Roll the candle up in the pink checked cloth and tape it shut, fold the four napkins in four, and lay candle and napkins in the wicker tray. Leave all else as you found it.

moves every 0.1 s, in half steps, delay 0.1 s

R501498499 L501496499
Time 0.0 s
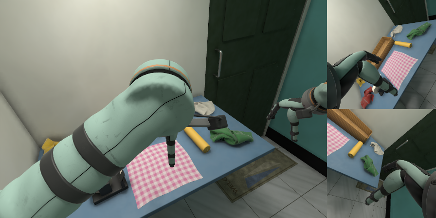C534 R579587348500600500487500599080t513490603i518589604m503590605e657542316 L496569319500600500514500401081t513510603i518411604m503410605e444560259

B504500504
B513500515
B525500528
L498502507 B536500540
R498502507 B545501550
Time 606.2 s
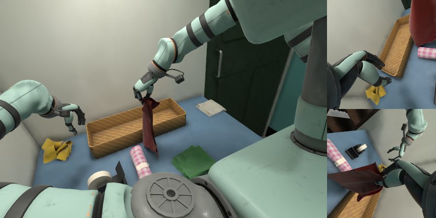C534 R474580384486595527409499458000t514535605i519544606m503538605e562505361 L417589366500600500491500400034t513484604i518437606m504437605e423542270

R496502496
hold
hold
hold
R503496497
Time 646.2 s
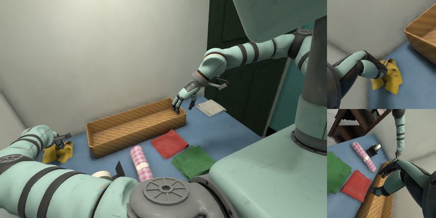C534 R512594388487598517408495461040t513513604i518566605m503565605e610544398 L376630384500598517556514419000t512464604i518457606m503458605e423565297

Lt501496499
L504494499t501497499
Lt501496499
hold
Li501500500
hold
Lt501497498
Lt500498499i500499500
hold
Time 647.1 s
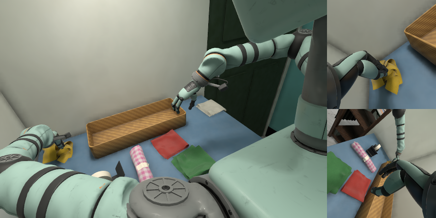C534 R512594388487598517408495461040t513513604i518566605m503565605e610544398 L376630384500598517556514419000t512465604i519459605m503459605e423565297

Lt500496499
hold
Li500499500
hold
Lt500497499
hold
Li501499500
hold
hold
hold
hold
Li500498500
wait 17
Lt500498498
hold
Lt500497498
Li501499500
L503496497501500501500t500499500i501496501m500498501
L501498496501500504500t500510501i501487502m500490501
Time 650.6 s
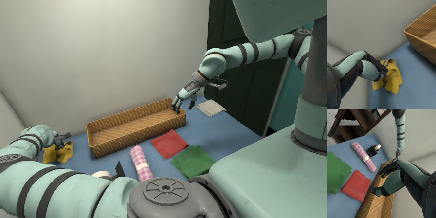C534 R512594388487598517408495461040t513513604i518566605m503565605e610544398 L376629384500598518556514419000t511465603i519460605m503459604e423565297

L499500493503498509500t500520501i502479502m499479502
L497500491505498511500t500521500i501481500m500484500
L496502490505498511500t500514500i500484499m500486500
L496506490505498511500i498491498
L497508491506500509500t501502500
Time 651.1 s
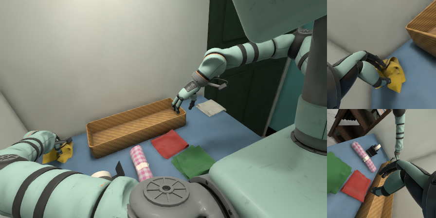C534 R512594388487598517408495461040t513513604i518566605m503565605e610544398 L373631383492597521556522420034t511485604i520438606m503439606e423564296

L500508492506500509500t501500500
L502508493504498507500
L503510494503500506500
L503512494501500504500t501499501i499501500
L501512496
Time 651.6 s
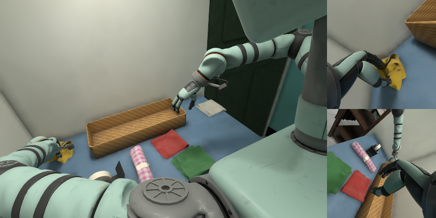C534 R512594388487598517408495461040t513513604i518566605m503565605e610544398 L372635381485596525555529421038t512486604i518435605m503436606e422566294

L503512497t501499500
L504514499
L504516499
L506516497
L506514497
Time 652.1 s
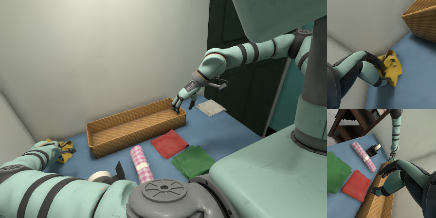C534 R512594388487598517408495461040t513513604i518566605m503565605e610544398 L372640381485596525555529421036t513485604i517436605m503436606e423570295

L504510499
L504504499501500501500
hold
hold
hold
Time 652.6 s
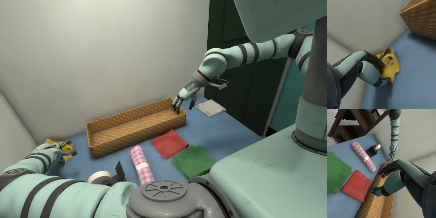C534 R512594388487598517408495461040t513513604i518566605m503565605e610544398 L372642381485596525555530422035t513484604i517436605m503436606e423573295

L506500494t500502501
L507500490
L510500485
L513500479t500505501
L515500478
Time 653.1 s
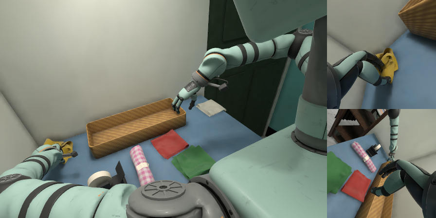C534 R512594388487598517408495461040t513513604i518566605m503565605e610544398 L373642379485596525555530422033t513482604i517436605m503436606e422573292

L515500478t500506501
L513500476t500507500
L513500476
L513500476t499507500
L515500478
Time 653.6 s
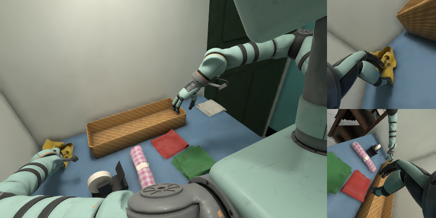C534 R512594388487598517408495461040t513513604i518566605m503565605e610544398 L376642373484596525555530422035t513484604i517436605m503436606e421574283

L515500478t499506501
L513500476
L513502476t500506500
L513502479
L509500483t500506500
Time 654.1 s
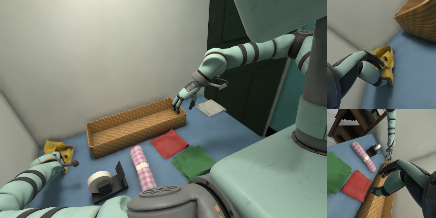C534 R512594388487598517408495461040t513513604i518566605m503565605e610544398 L380642368484596525555530422036t513485604i517436605m503436606e420574276

L507500487
hold
hold
hold
L503494497499496499500t500511500i500494500m500494500e498490510
L503486497497492497500t500515500i500492500m500492500e498484510
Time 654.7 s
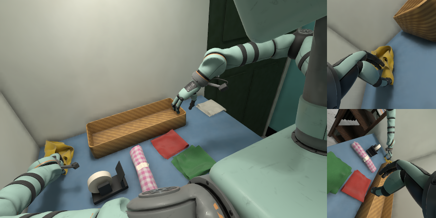C534 R512594388487598517408495461040t513513604i518566605m503565605e610544398 L380642366485596525555530422037t513486604i517436605m503436606e420573274

L503474500496488496500t500514500
L504468501494484494500t500502500
L504472499493480493500t500496500
L504478499493480493500t500494500
L504488499496480493500t500496500
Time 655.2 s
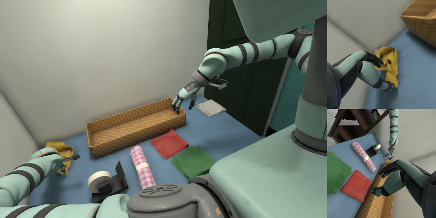C534 R512594388487598517408495461040t513513604i518566605m503565605e610544398 L381637366487597519566523429056t513497605i517429605m503429606e420568275

L503494500497478494500
L501494499497476494500
L501494499499476493500t500499500
L503494500499476493500
L503494500499474496500
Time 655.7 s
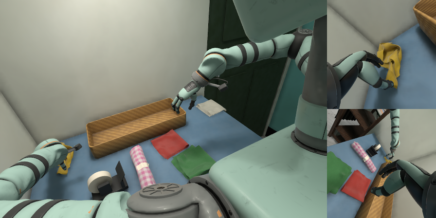C534 R511594388487598517408495461040t513513604i518566605m503565605e610544398 L381636365490599514581516444053t513494605i517429605m503428606e420568278

L504494499499474496500
L504496499500476494500
L501496499500476494500
L501496499499478496500
L501496499500480497500
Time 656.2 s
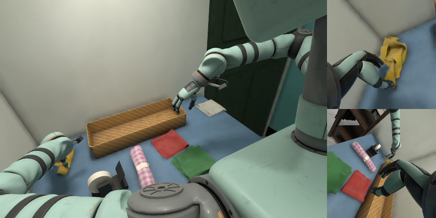C534 R512594388487598517408495461040t513513604i518566605m503565605e610544398 L381635365493599511593510465052t513493605i517429605m503428606e420569282

L503496500500480497500
L503496500500482497500
L503500497500484497500
L503508497499484496500
L503518500499486496500
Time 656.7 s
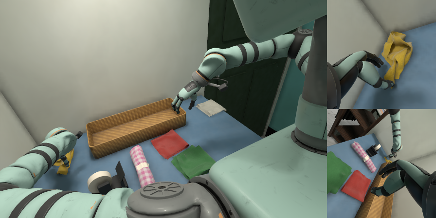C534 R512594388487598517408495461040t513513604i518566605m503565605e610544398 L381636365495599510598507483052t513493605i517429605m503428606e421571286

L503524500500488497500e505514526
L501526499500490500500
L501520499500492500500
L503514497
L504506499500498500500
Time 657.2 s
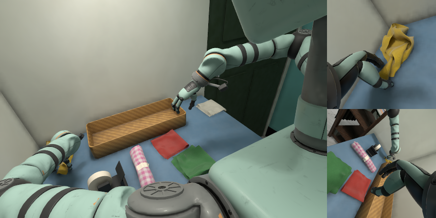C534 R512594388487598517408495461040t513513604i518566605m503565605e610544398 L381643365496600509600504494052t513493605i517429605m503428606e422574290

hold
hold
hold
Lt500495500i500505500m500505500
hold
Li500505500m500505500
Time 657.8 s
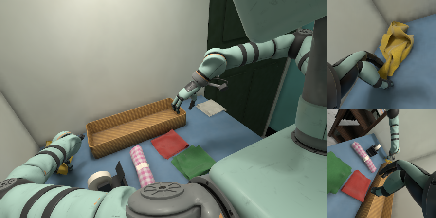C534 R512594388487598517408495461040t513513604i518566605m503565605e610544398 L381644365497600509600504495049t512492604i517431605m503430606e423575291

Lt500495500i500505500m500506500
L500498497500500503500t500495500i500505500m500506500
Li500505500m500506500
L501498499t500495500i500505500m500506500
L501498499500500503500t500495500i500505500m500506500
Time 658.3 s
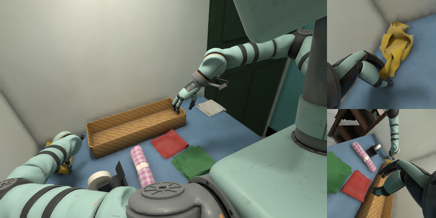C534 R512594388487598517408495461040t513513604i518566605m503565605e610544398 L381644365496600509600505495038t513489605i517438605m503439606e422575291

Lt500495500i500505500m500506500
Lt500495500i500505500m500506500
Lt500494500i500505500m500506500
Lt500494500i500505500m500506500
Lt500494500i500505500m500506500
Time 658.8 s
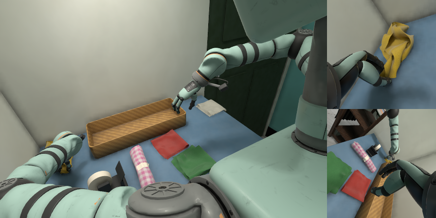C534 R512594388487598517408495461040t513513604i518566605m503565605e610544398 L381643365495599509600505495025t512484605i517446605m503448606e423575291

Lt500493500i500505500m500506500
Lt500493500i500505500m500506500
Lt500493500i500506500m500507500
Lt500493499i500506499m500507499
Lt500492499i500506499m500507499
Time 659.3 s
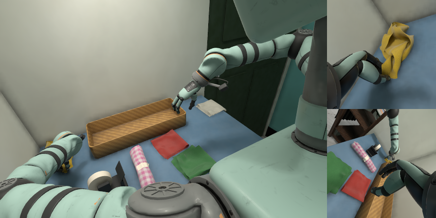C534 R512594388487598517408495461040t513513604i518566605m503565605e610544398 L381643365495599509600505495010t513477605i517453606m503457606e423575291

Lt500493499i500506499
Lt500494500
Lt500493499i500504499
Lt500498499i500505499m501502499
Lt500492498i500503499m501503498
Lt501483494i499509496m501507496
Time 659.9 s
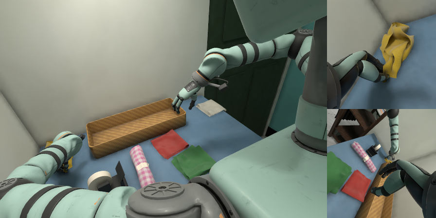C534 R512594388487598517408495461040t513513604i518566605m503565605e610544398 L381643365495599509600506495002t513473605i518458605m503460606e422575291

Lt503474490i498514493m501509495
Lt503473488i498515492m502510494
Lt503475489i498514493m502509495
hold
hold
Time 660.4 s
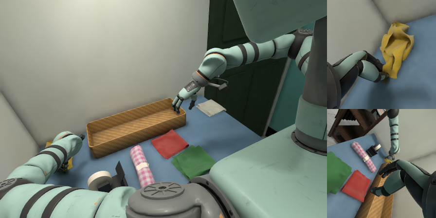C534 R512594388487598517408495461040t513513604i518566605m503565605e610544398 L381643365495599509600506495000t513470604i518459605m503461606e422575291

L503494500500502500500
L501488501
L501482501500504500500
L501476501500506500500
L501472501500506500500
L503470500499506501500
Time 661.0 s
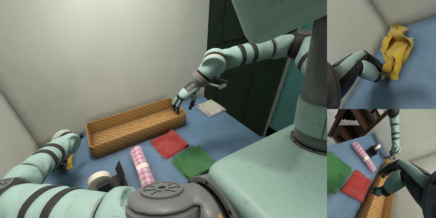C534 R511594388487598517408495461040t513513604i518566605m503565605e610544398 L381641366495600509600505492000t513470604i518459605m504463605e422573290

L504472501499504501500
L503472503500504500500t502475489
L501472501500506500500
L501472501500506500500
L501472501499506499500
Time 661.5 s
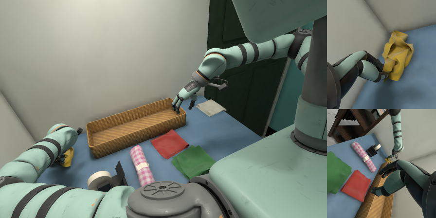C534 R512594388487598517408495461040t513513604i518566605m503565605e610544398 L381634367495600508599506487000t513470604i518459605m504463605e421570289

L503474503
L504480501499504501500
L503484500
hold
hold
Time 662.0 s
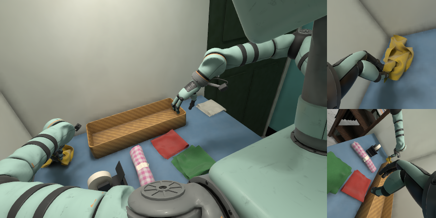C534 R512594388487598517408495461040t513513604i518566605m503565605e610544398 L381629367496600507598506483000t513470604i518459605m504463605e421568288

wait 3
L501496499
hold
hold
L501486501500504500500
L503474503500508500500
L501462504500512500500
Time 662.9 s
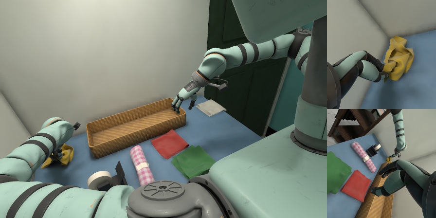C534 R511594388487598517408495461040t513513604i518566605m503565605e610544398 L381627368496600508598505481000t513470604i518459605m504463605e421567288

L501454504500516500500
L503450503499516501500i497515493
L501446504499518501500
L503446506497518500500
L503446503499518501500t502475489i497515492
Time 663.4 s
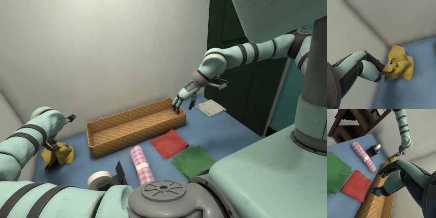C534 R512594388487598517408495461040t513513604i518566605m503565605e610544398 L380615369496600507594506466000t513469604i519459605m504463605e420563285

L503446503499518501500t502474489i497516492
L504446501497518500500e501478499
L506446500497518500500e501478499
L506446500499518501500e501482496
L506446500499518501500
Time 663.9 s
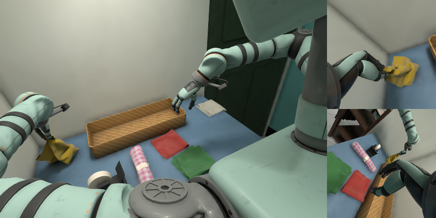C534 R512594388487598517408495461040t513513604i518566605m503565605e610544398 L381600370497600506586506450000t513468605i517459605m504462606e420556283

L507446499499520501500
L509446497497520503500
L507446496497518503500
L509446497499518504500
L510446496499518504500
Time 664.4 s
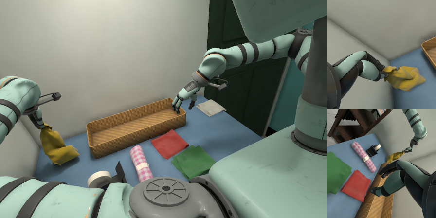C534 R511594388487598517408495461040t513513604i518566605m503565605e610544398 L382586370495600504575506435000t513468605i517459605m504462606e421552280

L510446496497518506500
L510446496497520506500
L510448496499520504500
L511448497500518506500
L514448497500518506500
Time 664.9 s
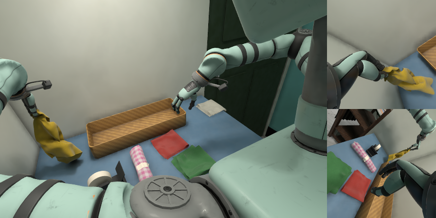C534 R512594388487598517408495461040t513513604i518566605m503565605e610544398 L384573369491600504562508422000t512468605i517459605m504462606e421548279

L516446499500520506500
L516446499498520507500
L518446499500520508500
L520446500501520507500
L523448500501520507500
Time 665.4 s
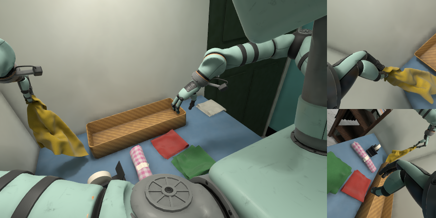C534 R512594388487598517408495461040t513513604i518566605m503565605e610544398 L387559369485599506545512411000t512468605i517459605m504462606e422545279

L524450502500520508500
L525452503498520507500
L527454505498520507500
L527458505500520508500
L528462506500522508500
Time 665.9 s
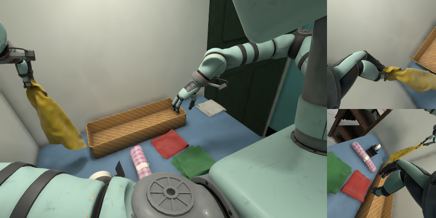C534 R512594388487598517408495461040t513513604i518566605m503565605e610544398 L393546370480598509526514404000t512468605i517459605m503461606e423542282

L532462508497522508500
L537464509497522508500
L538466511500524508500
L538470511501524510500
L538472511501520510500e505486514
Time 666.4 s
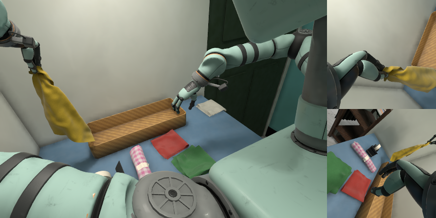C534 R512594388487598517408495461040t513513604i518566605m503565605e610544398 L402537373474596513503514401000t512468605i517459605m503461606e424539285

L532478508500516508500e506490509
L524484505500512506500
L514490503
L506496500500502500500
hold
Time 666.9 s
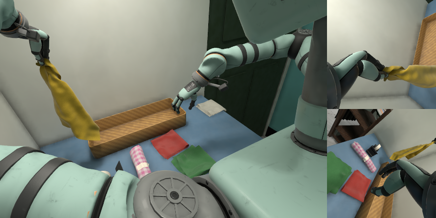C534 R512594388487598517408495461040t513513604i518566605m503565605e610544398 L408533376470594516492514401000t512468605i517459605m503461606e425537287

L503496497
hold
hold
hold
hold
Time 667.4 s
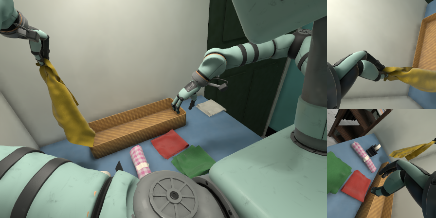C534 R512594388487598517408495461040t513513604i518566605m503565605e610544398 L408533376470594516491514401000t512468605i517459605m503461606e425537287

hold
hold
hold
hold
hold
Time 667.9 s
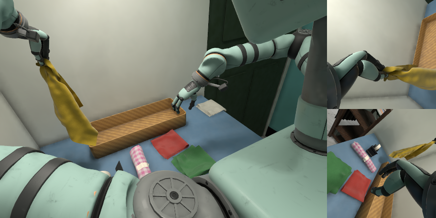C534 R512594388487598517408495461040t513513604i518566605m503565605e610544398 L408533376470594516491514401000t512468605i517459605m503461606e425537287

hold
hold
hold
hold
hold
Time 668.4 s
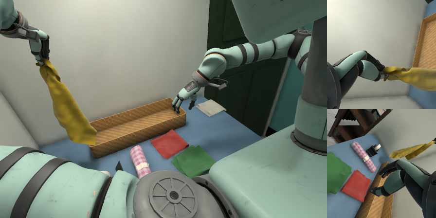C534 R512594388487598517408495461040t513513604i518566605m503565605e610544398 L408533376470594516491514401000t512468605i517459605m503461606e425537287

hold
hold
hold
hold
hold
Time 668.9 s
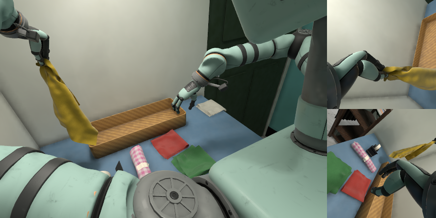C534 R512594388487598517408495461040t513513604i518566605m503565605e610544398 L408533376470594516491514401000t512468605i517459605m503461606e425537287

hold
hold
hold
hold
hold
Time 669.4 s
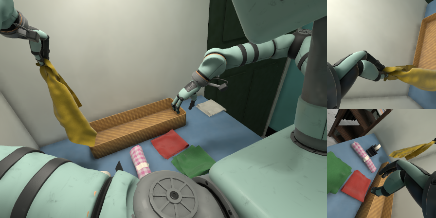C534 R512594388487598517408495461040t513513604i518566605m503565605e610544398 L408533376470594516491514401000t512468605i517459605m503461606e425537287

B498497500
B493488500
B486477500
B479466500
B474457499
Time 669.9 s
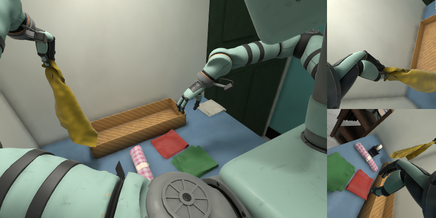C534 R519594387488598517408495461040t513513604i518566605m503565605e617544397 L414534375471594516491514401000t512468605i517459605m503461606e431537286

B472452499
B471450500
B472453500
R494500500500500500500 B475459499
B480467499
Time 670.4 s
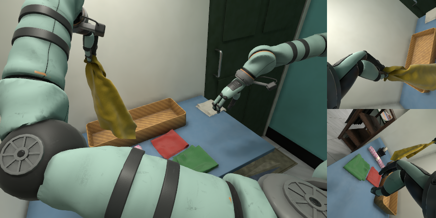C534 R551594385487598517408494461040t513513604i518566605m503565605e646544395 L447533372470594516491514401000t512468605i517459605m503461606e461537284

B487478500
B494490500
hold
hold
hold
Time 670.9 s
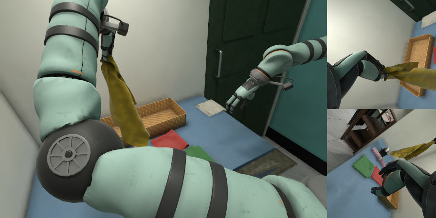C534 R560594384487598517408495461040t513513604i518566605m503565605e658544393 L456534371470594516491514401000t512468605i517459605m503461606e473537283

hold
hold
hold
hold
hold
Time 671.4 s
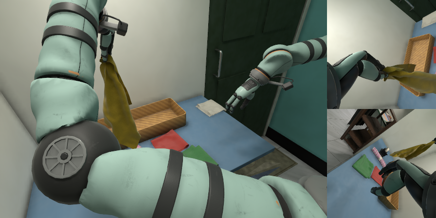C534 R560594383487598517408494461040t513513604i518566605m503565605e658544393 L456533371470594516491514401000t512468605i517459605m503461606e473537283

hold
hold
hold
hold
hold
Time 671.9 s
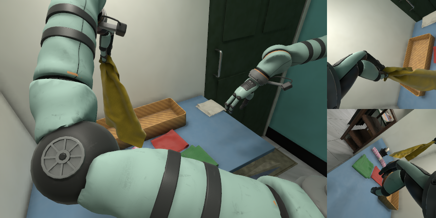C534 R560594383487598517408495461040t513513604i518566605m503565605e658544393 L456533371470594516491514401000t512468605i517459605m503461606e473537283

hold
hold
hold
hold
hold
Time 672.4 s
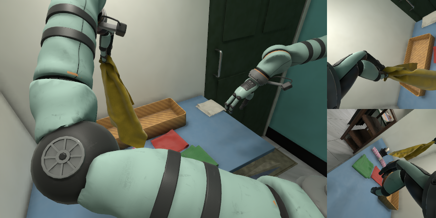C534 R560594383487598517408495461040t513513604i518566605m503565605e658544393 L455533371470594516491514401000t512468605i517459605m503461606e473537283

hold
hold
hold
hold
hold
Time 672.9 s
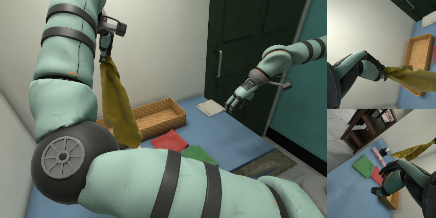C534 R560594383487598517408495461040t513513604i518566605m503565605e658544393 L456533371470594516491514401000t512468605i517459605m503461606e473537283

hold
hold
hold
hold
hold
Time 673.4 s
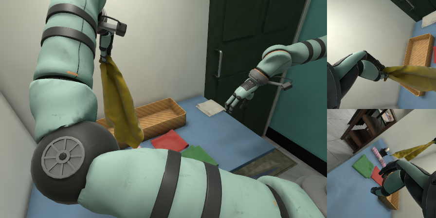C534 R560594383487598517408495461040t513513604i518566605m503565605e658544393 L456533371470594516491514401000t512468605i517459605m503461606e473537283

hold
hold
hold
hold
hold
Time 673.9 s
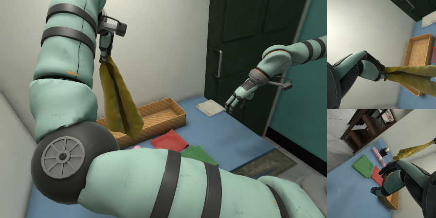C534 R560594383487598517408495461040t513513604i518566605m503565605e658544393 L456533371470594516491514401000t512468605i517459605m503461606e473537283

hold
hold
hold
hold
hold
